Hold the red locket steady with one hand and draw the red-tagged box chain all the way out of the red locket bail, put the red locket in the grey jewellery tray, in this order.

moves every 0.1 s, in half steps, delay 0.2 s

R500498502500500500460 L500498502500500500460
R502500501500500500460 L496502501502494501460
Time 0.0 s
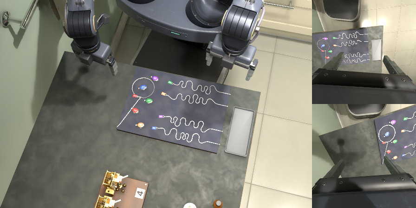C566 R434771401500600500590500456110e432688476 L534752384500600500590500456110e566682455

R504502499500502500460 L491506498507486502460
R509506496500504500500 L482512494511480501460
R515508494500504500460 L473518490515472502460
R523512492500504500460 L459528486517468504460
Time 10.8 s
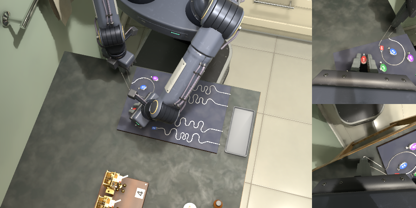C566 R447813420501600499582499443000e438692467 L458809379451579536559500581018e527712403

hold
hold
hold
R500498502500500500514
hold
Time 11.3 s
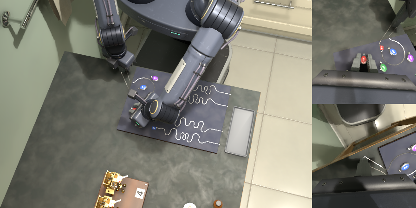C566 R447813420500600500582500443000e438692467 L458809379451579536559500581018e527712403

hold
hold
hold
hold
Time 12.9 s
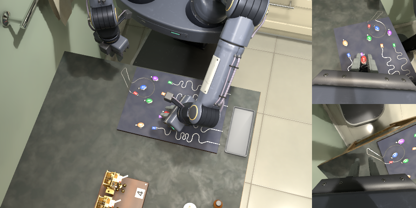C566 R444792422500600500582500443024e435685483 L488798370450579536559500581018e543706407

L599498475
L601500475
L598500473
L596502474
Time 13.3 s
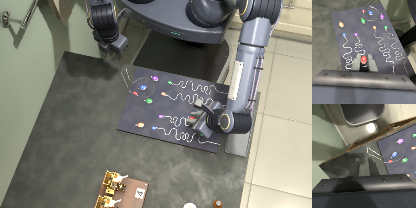C566 R444791422500600500582500443024e435684484 L510798364450579536559500581018e551707407

L598506473
L599510475
L589512477
L572514482
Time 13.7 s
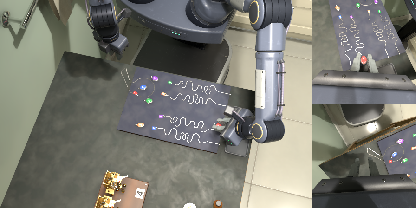C566 R444791422500600500582500443024e435684484 L530799358450579536559500581018e558711405

L548514488
L531516492
L516512498
hold
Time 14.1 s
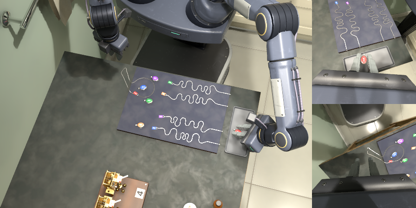C566 R444791422500600500582500443024e435684484 L544802354450579536559500581018e563717402

hold
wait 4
L498496500
hold
hold
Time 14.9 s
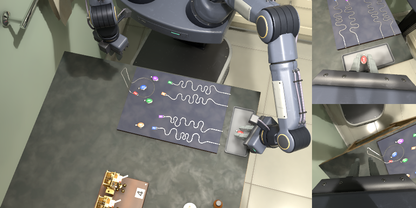C566 R444791422500600500582500443024e435684484 L546803354450579536559500581018e564719401

hold
L499506502
L500516502
L500526502
L500532502
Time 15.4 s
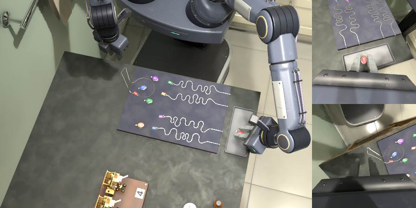C566 R444791422500600500582500443024e435684484 L545804354450579536559500581018e564719400

L500528502
L500516502500500500514
hold
hold
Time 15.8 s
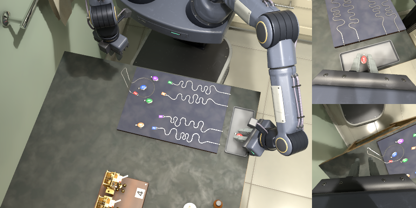C566 R444791422500600500582500443024e435684484 L546810354450579536559500581018e564723399

hold
hold
hold
hold
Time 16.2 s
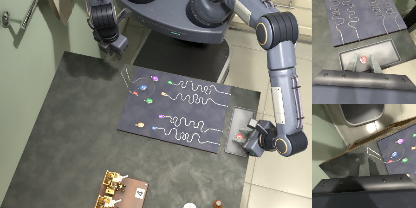C566 R444791422500600500582500443024e435684484 L546811354450579536559500581032e564723398

hold
L500488502
L500474502
L500458502
L502446500
L507430496
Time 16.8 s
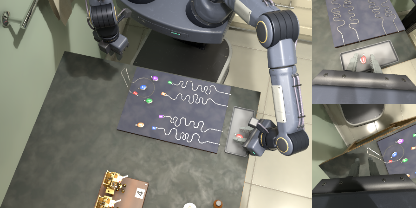C566 R444791422500600500582500443024e435684484 L546807354450579536559500581032e564722399

L511422493
L513428493
L513444493
L509460496
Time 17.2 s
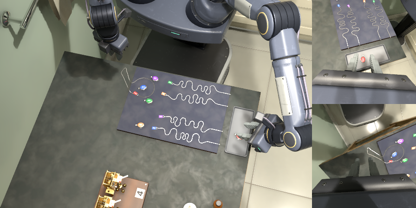C566 R444791422500600500582500443024e435684484 L548793352450579536559500581032e564717402

L506474499
L502486500
hold
hold
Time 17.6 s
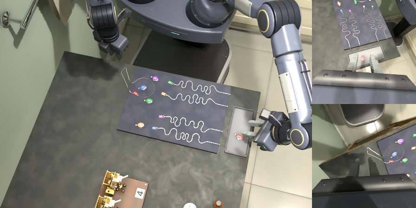C566 R444791422500600500582500443024e435684484 L550786351450579536559500581032e564716403

hold
hold
hold
hold
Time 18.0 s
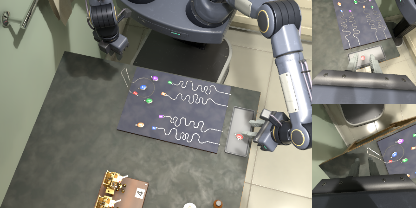C566 R444791422500600500582500443024e435684484 L550786351450579536559500581032e564716403

hold
hold
hold
hold
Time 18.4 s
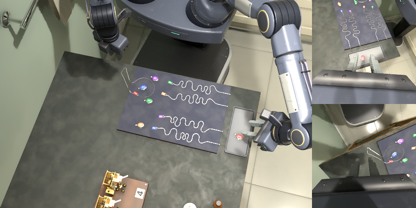C566 R444791422500600500582500443024e435684484 L550786351450579536559500581032e564716403

done
